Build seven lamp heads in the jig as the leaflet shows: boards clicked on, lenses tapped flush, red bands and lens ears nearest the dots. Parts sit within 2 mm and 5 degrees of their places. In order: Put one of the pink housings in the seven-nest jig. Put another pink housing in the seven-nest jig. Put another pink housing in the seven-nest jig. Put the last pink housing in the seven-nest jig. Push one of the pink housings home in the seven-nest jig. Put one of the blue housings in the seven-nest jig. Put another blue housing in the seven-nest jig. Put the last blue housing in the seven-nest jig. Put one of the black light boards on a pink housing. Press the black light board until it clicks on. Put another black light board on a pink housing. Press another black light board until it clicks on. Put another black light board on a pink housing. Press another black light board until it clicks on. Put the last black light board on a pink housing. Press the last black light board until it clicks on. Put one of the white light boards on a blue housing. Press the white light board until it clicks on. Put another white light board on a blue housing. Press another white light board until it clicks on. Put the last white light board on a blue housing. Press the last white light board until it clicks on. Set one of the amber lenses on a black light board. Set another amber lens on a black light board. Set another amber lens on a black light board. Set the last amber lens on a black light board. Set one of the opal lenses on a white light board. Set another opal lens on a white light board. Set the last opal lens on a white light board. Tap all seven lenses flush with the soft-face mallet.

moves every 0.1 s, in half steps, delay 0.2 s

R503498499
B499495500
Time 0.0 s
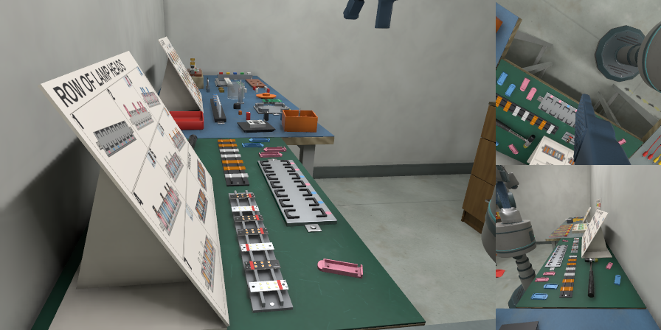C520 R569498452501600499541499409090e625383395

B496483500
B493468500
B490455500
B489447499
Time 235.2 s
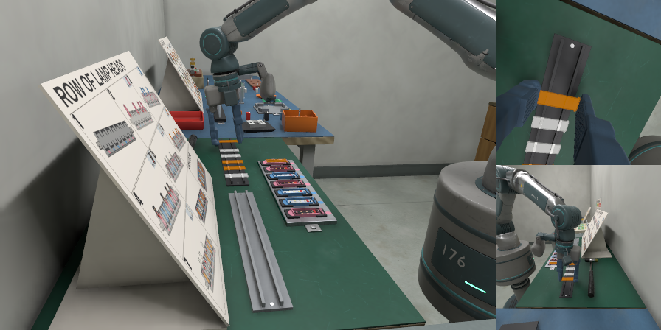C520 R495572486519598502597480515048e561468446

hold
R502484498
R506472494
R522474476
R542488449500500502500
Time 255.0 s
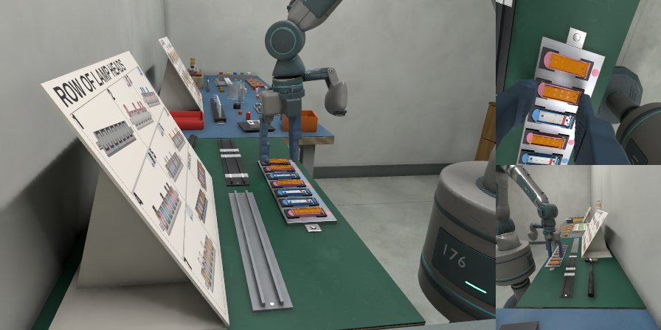C520 R527569445512599502598488514051e585439424

R476498474485500511500
R464498464480500514500
R460500461478502516500
R473500472484502512500
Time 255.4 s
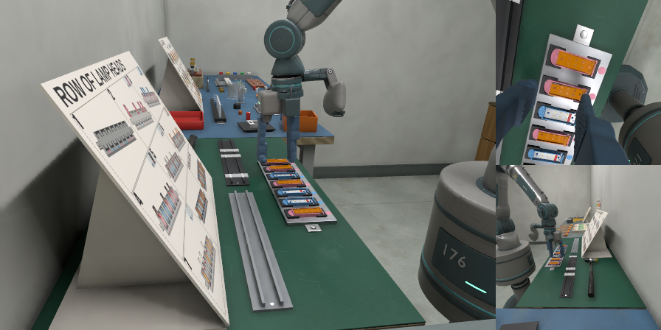C520 R525569442509600497599492515051e585439424

R490500486
R499504496
R500508498498500502500
R502510500
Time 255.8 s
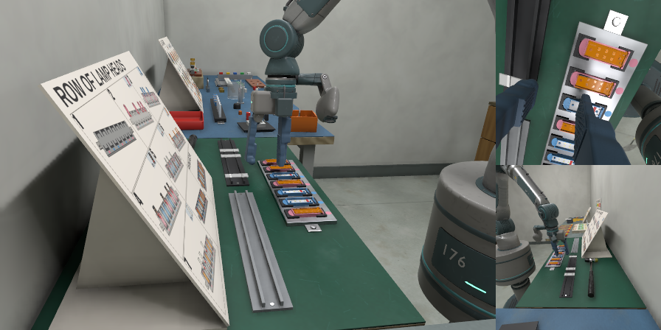C520 R519569437501599486599501514051e584440425

R504508501
R502504498
R502502498
R502500500
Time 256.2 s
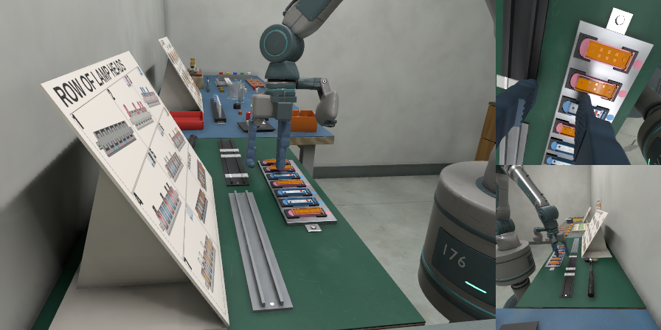C520 R518572437501599485599501514051e583441426

R502498502
R501496504
R501496504
hold
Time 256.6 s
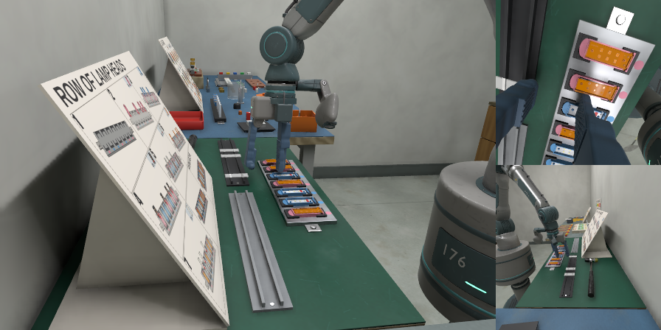C520 R518572437501599485599501514051e582441426

R502498500
R502498498
R503496496
R503490496
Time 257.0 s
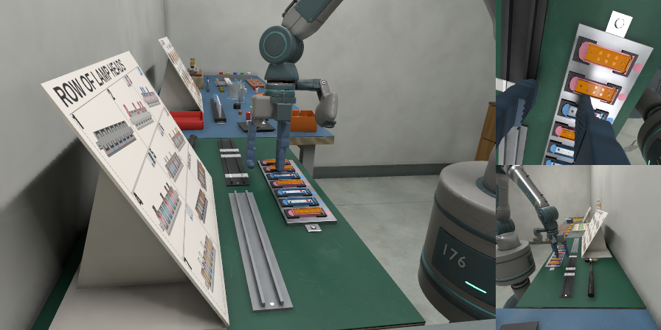C520 R518572438501599485599501514051e582441426

R506484501502500498500
R518482513509500493500
R534486526518498489500
R542490534522498487500
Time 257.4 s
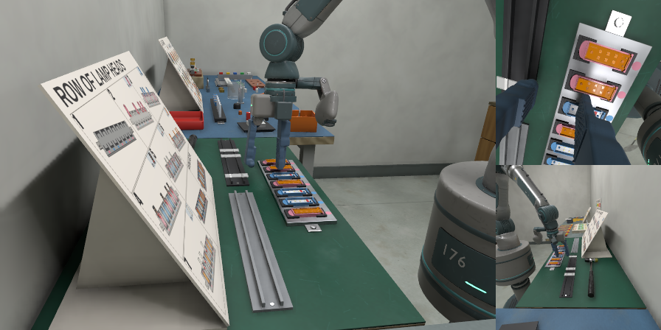C520 R519570438502599487599500514051e584440426

R540492534520500487500
R528494522513500490500
hold
hold
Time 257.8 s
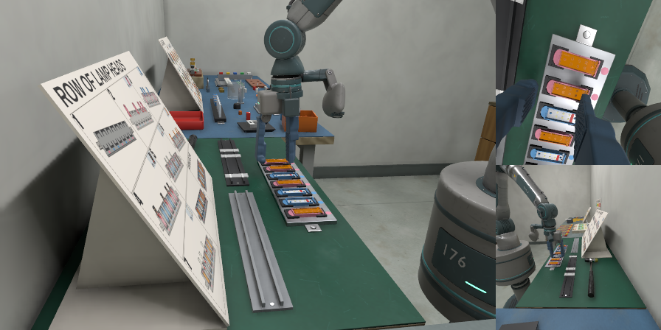C520 R526569444510600499599491514051e585439425

hold
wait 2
R504498498
hold
hold
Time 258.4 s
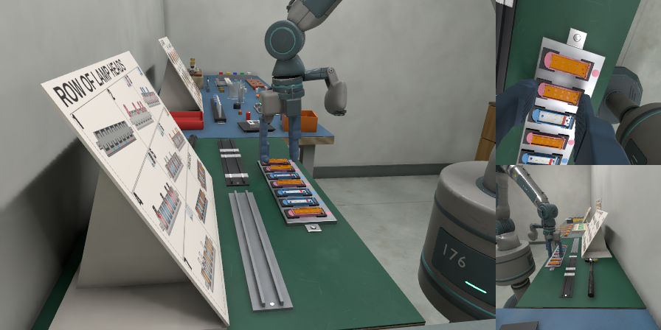C520 R527569445512599501598488514051e585439424

hold
R489488511500500500505
R473480527500500498500
R446482557500500496500
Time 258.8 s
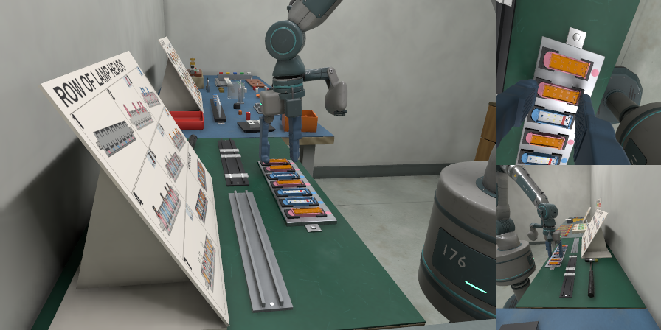C520 R527569445512599501598488514051e585439424

R426492579501500494500
R409498594501500492500
R407500596503500492500
R417500586
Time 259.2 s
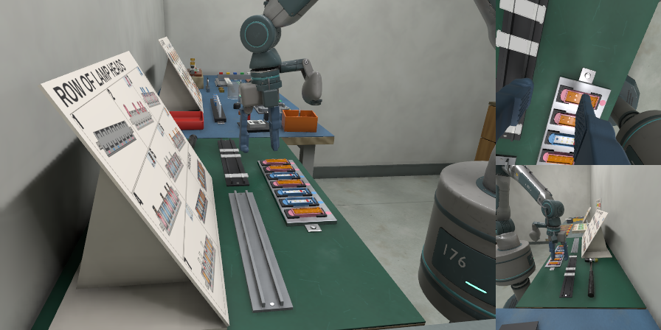C520 R514566458516599501598484514056e578444429

R435502567502500498500
R461508541
R483516521502500500500
R496512506
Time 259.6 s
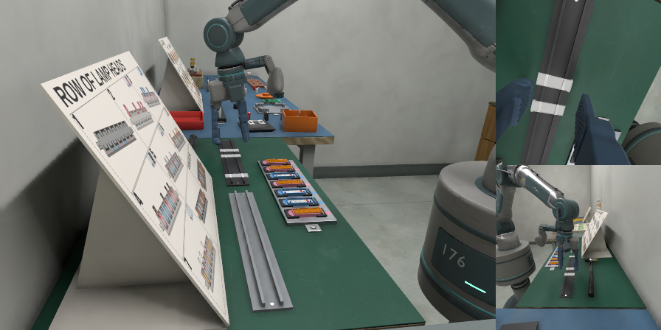C520 R497568475520598501597480514056e563462440

hold
hold
hold
hold
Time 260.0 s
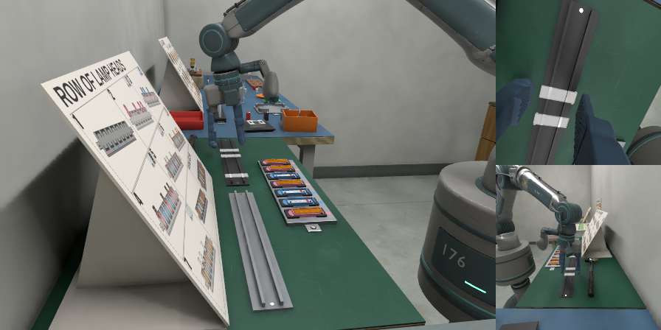C520 R497570475520598502597480514056e562463441

R502506498
R502516498
R502522498
R504518498
R504510498
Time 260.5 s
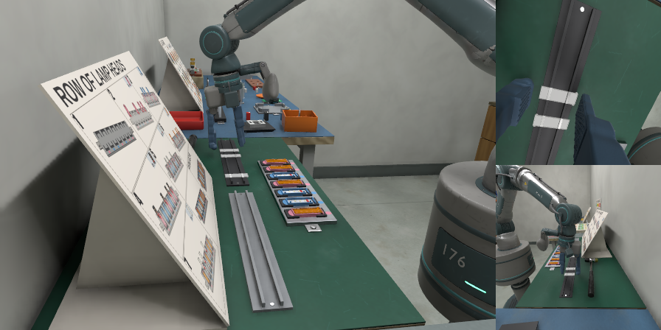C520 R497572475520598502597480514056e562464441

hold
R502498500
R502498500500500500490
hold
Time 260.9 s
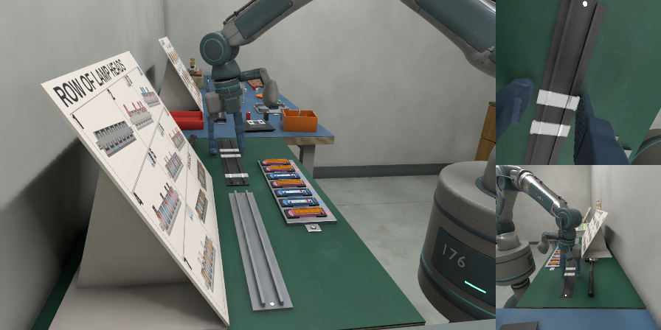C520 R497574475520598502597480514056e561465441

hold
hold
hold
R502490498
R502484498
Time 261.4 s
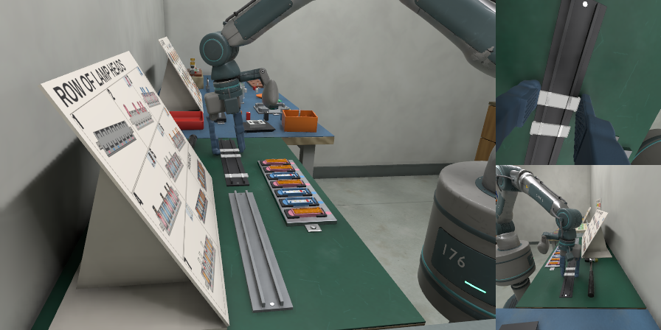C520 R497575475520598502597480514048e561465441

R502482500
R502484500
R502488500
hold
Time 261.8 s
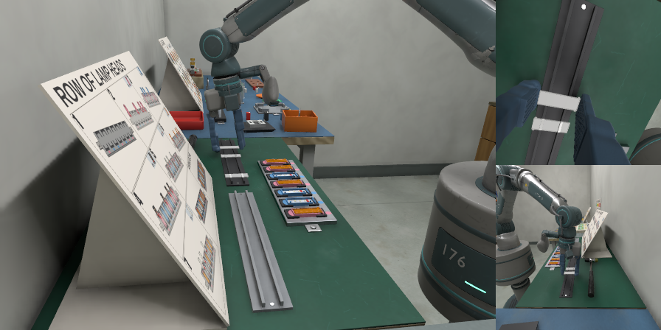C520 R497572475520598502597480514048e562464441

hold
hold
R504484498
R507472492
R522474473
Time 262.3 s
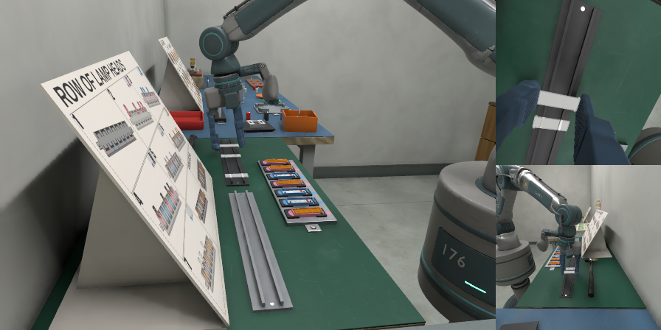C520 R497571475520598502597480514048e562464441

R541488449500500502500
R565496418500500504500
R585496394500500506500
R595496378500498506500
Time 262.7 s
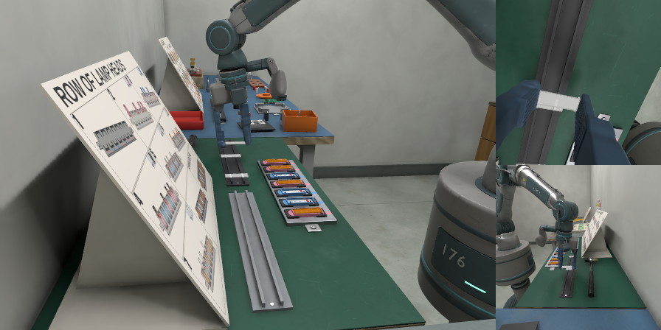C520 R502568468519598502597481514048e566458438

R596496379498500506500
R586496393497500506500
R572498412
R546504444
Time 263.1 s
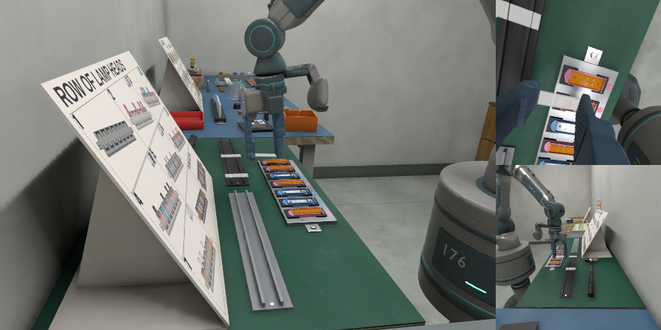C520 R521568444514599502598486514048e579443425

R521512474498500500500
R507520493
R502524498
R502516498
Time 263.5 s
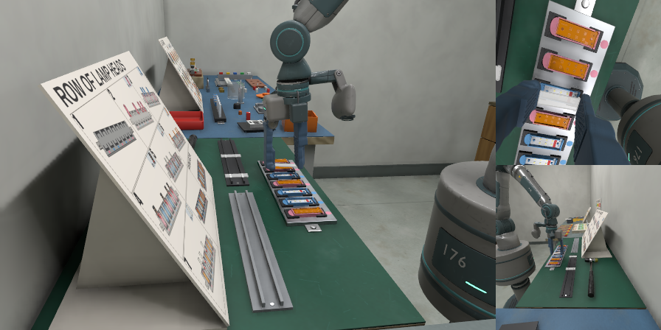C520 R529570435513599502598487515048e586437420

hold
hold
hold
hold
hold
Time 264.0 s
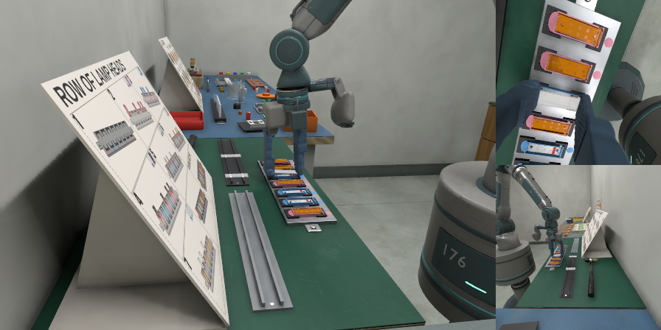C520 R529573435513599502598487515048e584439420

R502498500
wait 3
R502496500500500500503
hold
R502490500
R502474498
R502470498
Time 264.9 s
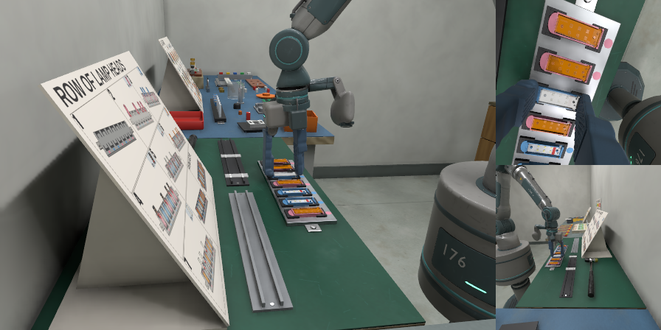C520 R529573435513599502598487515051e584439420

hold
hold
hold
hold
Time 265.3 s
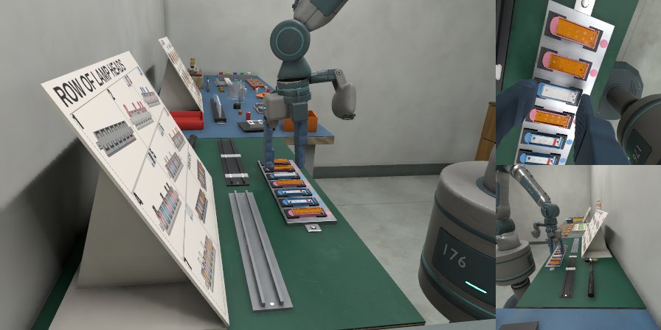C520 R529569435513599502598487515051e587437420

R489486511500500500505
R473478529500500498500
R446482555500500496500
R424494577501502494500
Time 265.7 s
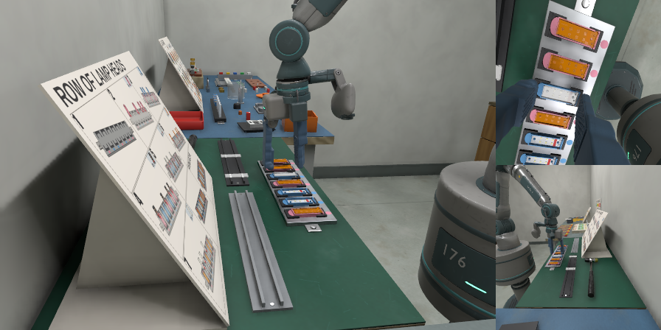C520 R527567436513599502598487515055e586438421

R409498592501502494500
R406498594503500494500
R417500584502500496500
R435504568502500498500
